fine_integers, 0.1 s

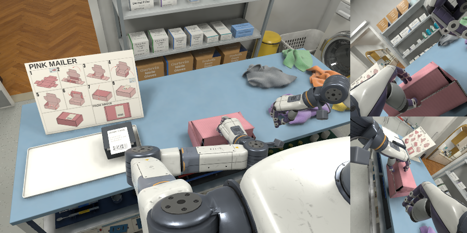R 462 -235 155, 0 0 -100, 61 79 0, 0, tips 15 46 119, 24 48 124, 3 45 122, -10 41 59, -22 41 54. L 489 -58 110, 46 2 -89, -89 -4 -46, 47, tips 15 -16 124, 24 -78 126, 6 -78 126, -10 -40 66, -21 -39 59. Base. Camera -34 267 833, 66 -15 -74, -21 -98 1
46181,-23492,15548,10193,29692,-1,0,1471,4632,11914,2351,4753,12426,338,4460,12210,-993,4139,5932,-2155,4055,5380,48937,-5775,10979,-19902,19066,-4684,4659,1492,-1630,12450,2366,-7778,12598,607,-7801,12551,-979,-4010,6642,-2107,-3945,5940,0,0,0

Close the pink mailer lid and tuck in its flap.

46196,-23486,15525,10195,29694,-6,0,1771,6632,10914,1951,3553,11826,438,3660,11710,-1013,4247,5689,-2145,4145,5239,48466,-5827,10672,-20894,20040,-3119,4091,1504,-1850,12436,2359,-7533,12511,607,-7501,12551,-986,-4003,6689,-2082,-3946,5955,-1,4,1
